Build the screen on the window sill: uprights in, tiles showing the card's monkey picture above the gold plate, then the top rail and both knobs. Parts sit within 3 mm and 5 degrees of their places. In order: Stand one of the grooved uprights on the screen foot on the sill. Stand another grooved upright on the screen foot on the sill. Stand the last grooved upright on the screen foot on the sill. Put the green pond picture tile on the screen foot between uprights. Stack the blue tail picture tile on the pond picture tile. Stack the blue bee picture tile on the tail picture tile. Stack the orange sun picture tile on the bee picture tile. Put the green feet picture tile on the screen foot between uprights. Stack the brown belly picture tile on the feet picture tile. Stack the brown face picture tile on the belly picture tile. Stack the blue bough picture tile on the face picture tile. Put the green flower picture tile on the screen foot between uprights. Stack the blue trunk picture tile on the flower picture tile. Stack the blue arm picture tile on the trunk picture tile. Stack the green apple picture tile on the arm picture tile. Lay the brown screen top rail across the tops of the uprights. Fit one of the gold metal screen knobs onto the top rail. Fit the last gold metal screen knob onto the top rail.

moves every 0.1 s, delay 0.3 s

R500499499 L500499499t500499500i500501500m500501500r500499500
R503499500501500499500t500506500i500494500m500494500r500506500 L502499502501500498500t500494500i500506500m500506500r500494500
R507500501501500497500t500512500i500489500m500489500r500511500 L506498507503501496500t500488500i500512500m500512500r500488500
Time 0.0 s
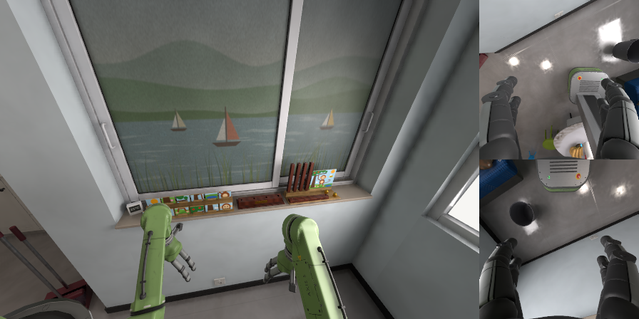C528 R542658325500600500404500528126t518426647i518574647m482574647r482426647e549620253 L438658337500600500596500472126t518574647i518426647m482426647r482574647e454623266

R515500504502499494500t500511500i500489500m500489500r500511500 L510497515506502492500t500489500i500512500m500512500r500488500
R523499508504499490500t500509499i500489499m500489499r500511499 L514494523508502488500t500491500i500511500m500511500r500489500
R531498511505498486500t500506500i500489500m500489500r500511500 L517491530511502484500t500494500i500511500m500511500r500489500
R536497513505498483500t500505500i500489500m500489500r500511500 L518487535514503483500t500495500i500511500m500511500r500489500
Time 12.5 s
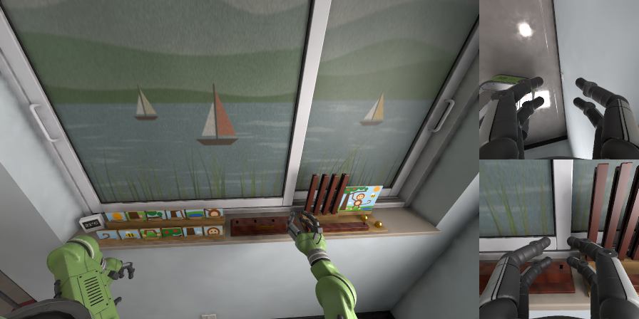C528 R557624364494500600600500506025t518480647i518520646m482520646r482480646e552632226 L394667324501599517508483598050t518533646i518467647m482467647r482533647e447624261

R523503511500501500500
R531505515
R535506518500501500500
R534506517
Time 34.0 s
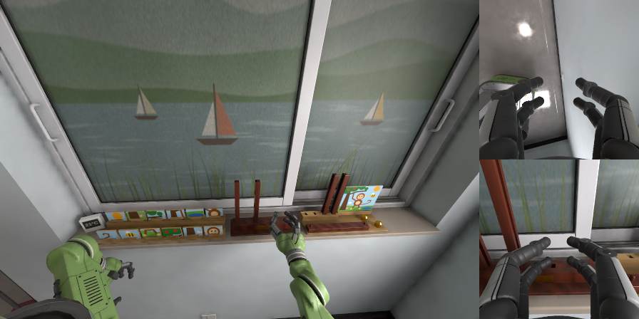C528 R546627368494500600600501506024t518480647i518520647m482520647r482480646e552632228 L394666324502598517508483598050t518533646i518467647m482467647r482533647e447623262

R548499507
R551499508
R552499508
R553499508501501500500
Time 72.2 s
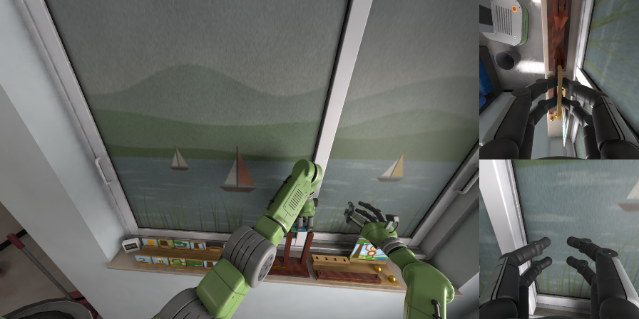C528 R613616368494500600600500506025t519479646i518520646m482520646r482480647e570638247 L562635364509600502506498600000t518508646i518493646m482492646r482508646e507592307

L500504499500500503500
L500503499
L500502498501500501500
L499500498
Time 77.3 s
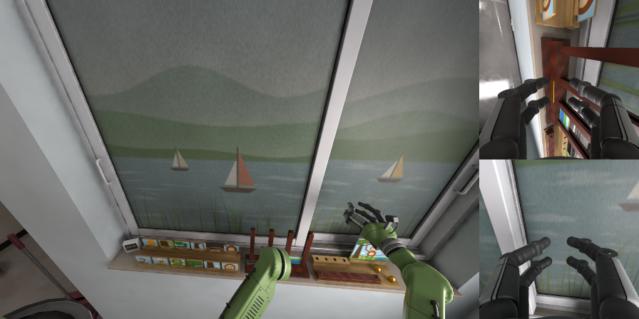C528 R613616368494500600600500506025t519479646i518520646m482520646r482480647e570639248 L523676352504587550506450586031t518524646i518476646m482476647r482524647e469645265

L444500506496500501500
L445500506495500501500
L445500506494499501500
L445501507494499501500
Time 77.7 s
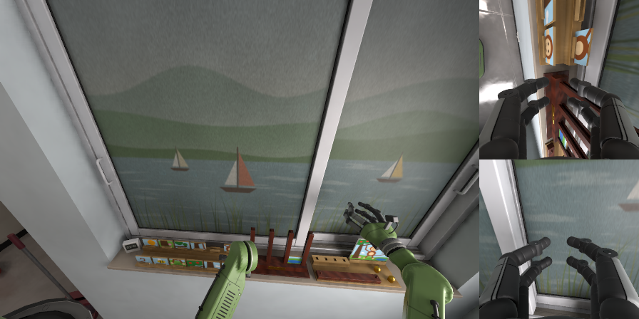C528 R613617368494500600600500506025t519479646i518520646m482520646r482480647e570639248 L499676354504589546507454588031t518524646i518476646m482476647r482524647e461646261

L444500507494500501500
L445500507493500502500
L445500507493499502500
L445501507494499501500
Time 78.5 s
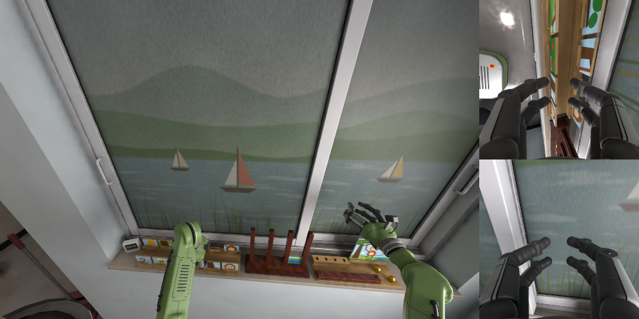C528 R613617368494500600600500506025t519479646i518520646m482520646r482480647e570639248 L453677360503596529507470595031t518524646i518476646m482476647r482524647e455642269

L445501507494500501500
L445500507493500501500
L445500506493500501500
L446500506494499502500
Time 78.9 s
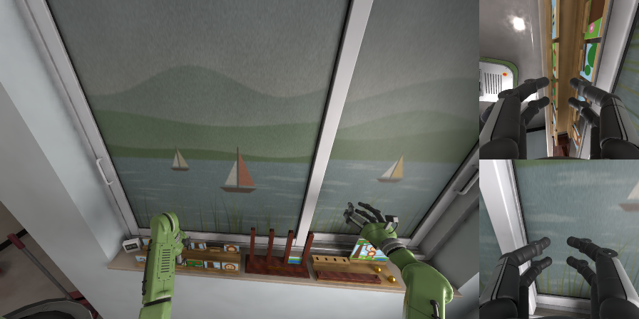C528 R613616368494500600600500506025t519479646i518520646m482520646r482480647e570639248 L430678362502598520507480598031t518524646i518476646m482476647r482524647e448637280

L448502506494499502500
L450503506495500501500
L455508505496500501500
L462512505498500501500
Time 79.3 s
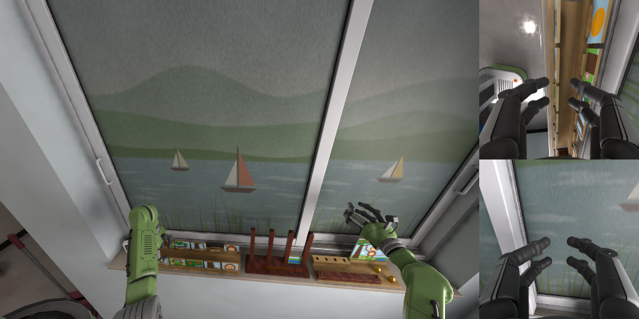C528 R613616368494500600600500506025t519479646i518520646m482520646r482480647e571639247 L407678365501600510507490599031t518524646i518476646m482476647r482524647e437630292

L472515503499500501500
L479515502
L488512501
L493507500
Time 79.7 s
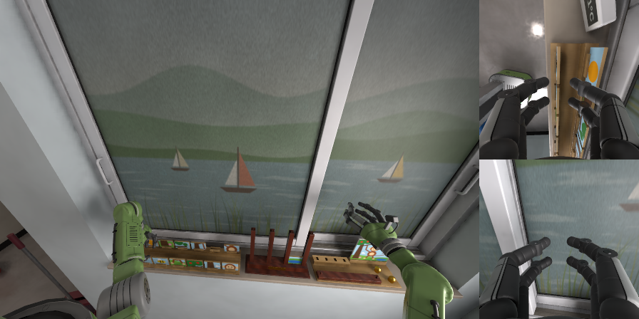C528 R613616368494500600600500506025t519479646i518520646m482520646r482480647e571639247 L389683367501600504507496600031t518524646i518476646m482476647r482524647e427625299

L498503499
L500501499
hold
hold
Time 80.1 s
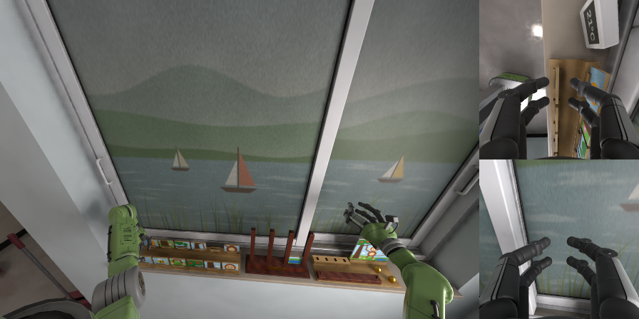C528 R613616368494500600600500506025t519479646i518520646m482520646r482480647e571639247 L384688368501600503507497600031t518524646i518476646m482476647r482524647e425625300

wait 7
L502499499
L503499499
hold
L501498498
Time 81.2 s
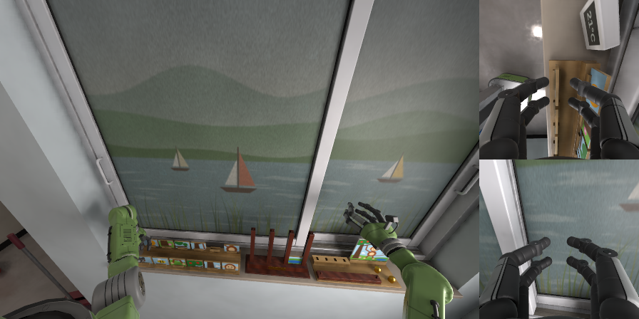C528 R613616368494500600600500506025t519479646i518520646m482520646r482480647e571639247 L384688368501600504507496600031t518524646i518476646m482476647r482524647e425625300

hold
Lm500501500r500499500
L501501498t500496500i500504500m500506500r500494500
L501504497
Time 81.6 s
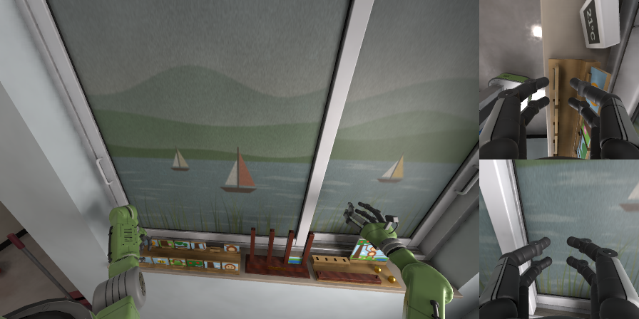C528 R613616368494500600600500506025t519479646i518520646m482520646r482480647e571639247 L384688368501600504507496600031t518524646i518476646m482476647r482524647e426625300

L501509497t500496500i500504500m500506499r500494499
L501514497500500501500t500496500i500504500m500506499r500494499
L501514497t500496500i500504500m500505500r500494500
L501511497t500496500i500504500m500504500
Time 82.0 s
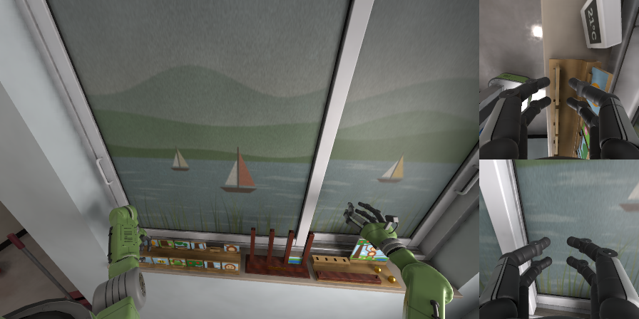C528 R613616368494500600600500506025t519479646i518520646m482520646r482480647e571639247 L385690367501600504507496600024t518520646i518480646m482482647r482518647e426626300

L500505499t500496500i500504500m500504500r500496500
L501502499t500496500i500504500m500505500r500495500
Lt500496500i500504500r500495500
Lt500496500i500504500m500504500r500495500
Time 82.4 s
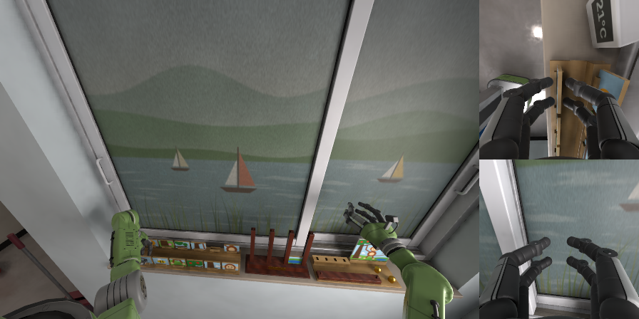C528 R613616368494500600600500506025t519479646i518520646m482520646r482480647e571639247 L385695367500600504507497600015t518515646i518484646m482487646r482513647e426628300

Lt500496500i500504500m500502500r500499500
Lt500496500i500504500m500500499
Lt500496500i500504500m500500499
Lt500499500i500502500m500503499r500496499
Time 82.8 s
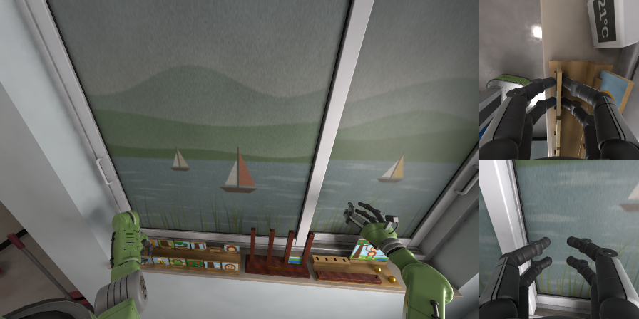C528 R613616368494500600600500506025t519479646i518520646m482520646r482480647e571639247 L385695367500600504507496600007t518511646i518488646m482490647r482509647e426628300

L500496498t500491495i500514493m500516493r500483492
L501491498t500483491i500525486m500527486r500473485
L501482499t500479488i500531481m500532481r500468480
L501472499r500469481
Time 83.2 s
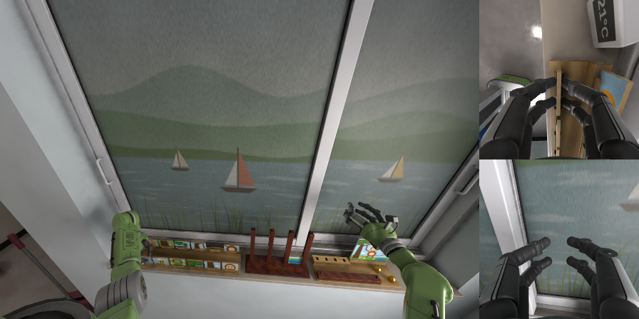C528 R613616368494500600600500506025t519479646i518520646m482520646r482480647e571639247 L385694367500600504507496600003t518508647i518490647m482490646r482508647e426628299

L504464499i500529482
L509460498
L519462498
L530466497500500499500
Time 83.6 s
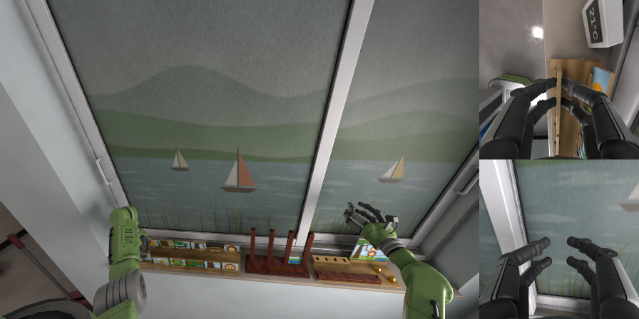C528 R613616368494500600600500506025t519479646i518520646m482520646r482480647e571639247 L385684367500600504507496600000t518507646i518491646m482492646r482507646e427625299

L542472497501500499500
L549476497
L553479497
L554479497501500499500
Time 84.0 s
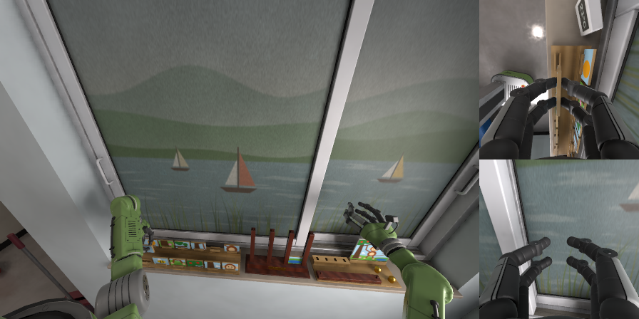C528 R613616368494500600600500506025t519479646i518520646m482520646r482480647e571639247 L397670367500600505507495600000t518507646i518491646m482492646r482507646e433623297

L554479496
L554479496
L554479497501500499500
L554479497
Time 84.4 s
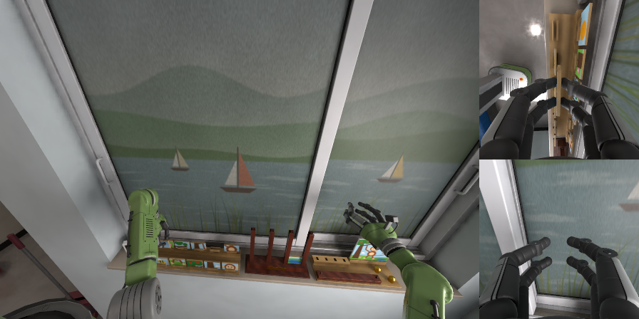C528 R613616368494500600600500506025t519479646i518520646m482520646r482480647e570639247 L421660366500600507507493599000t518507646i518491646m482492646r482507646e442623292

L555480496
L554480496501500500500
L553479497
L553479497501500499500
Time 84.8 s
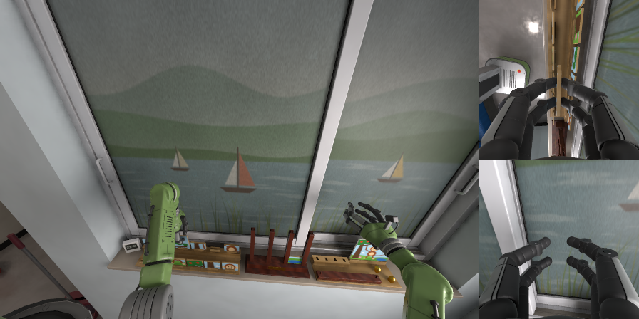C528 R613616368494500600600500506025t519479646i518520646m482520646r482480647e570639248 L441653365500600509507491599000t518507646i518491646m482492646r482507646e451620289

L553479497
L552479496501501499500
L552479496
L552481496501500499500
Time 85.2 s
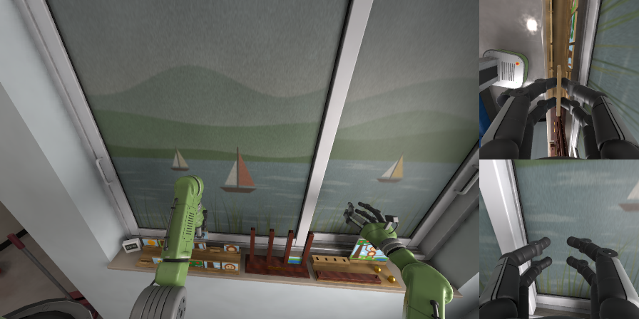C528 R613616368495500600600500505025t519479646i518520646m482520646r482480647e570639248 L463644365500599510507490599000t518507646i518491646m482492646r482507646e459616289

L553483497
L554487496500500498500
L554492496499500498500
L555496495498500497500
